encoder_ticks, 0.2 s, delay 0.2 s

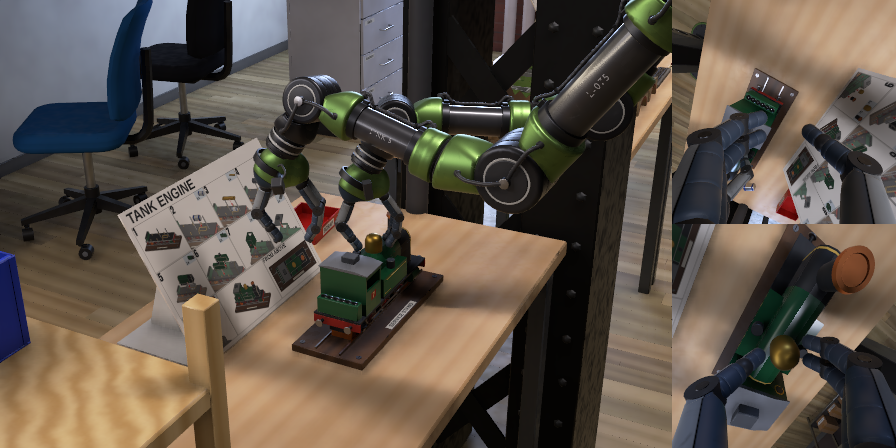R joints -26 28 65 7 -61 166, 611 43 1004, -11 -9 -99, -78 -61 14, 40, tips 0 -29 145, 12 28 147, -12 28 146. L joints -1 28 78 -12 -76 -156, 669 221 1083, -13 -6 -99, 92 37 -14, 38, tips 0 29 146, 12 -27 146, -12 -27 146. Torso joints 830. Base. Camera -81 1423 1756, 44 -79 -42, -88 -48 -2
1755,2363,2789,2131,1349,3937,40,0,-29,145,12,28,147,-12,28,146,2031,2367,2933,1906,1181,268,38,0,29,146,12,-27,146,-12,-27,146,830,0,0,2048

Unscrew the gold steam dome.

1753,2364,2788,2118,1351,3961,30,0,-22,145,12,20,147,-12,20,146,2031,2368,2933,1906,1181,268,38,0,29,145,12,-27,146,-12,-27,146,830,0,0,2048
